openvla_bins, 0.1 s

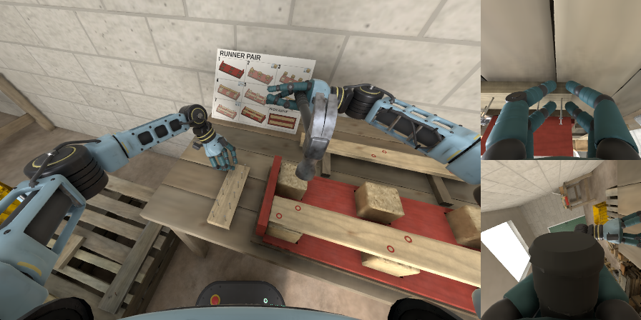R 96 -183 472, -98 -16 13, -7 84 54, 0, tips 19 20 129, 19 29 141, -19 8 139, -19 -11 140. L -41 17 648, 46 67 58, 30 -73 61, 13, tips 18 15 131, 19 -14 131, -19 -15 131, -19 14 131. Base. Head 0 50. Camera 514, 0 -63 -77

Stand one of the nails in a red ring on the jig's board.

128 128 128 128 128 128 0 128 128 128 128 128 128 128 128 128 128 128 128 128 128 128 128 128 128 30 128 128 128 128 128 128 128 128 128 128 128 128 128 128 128 128 128
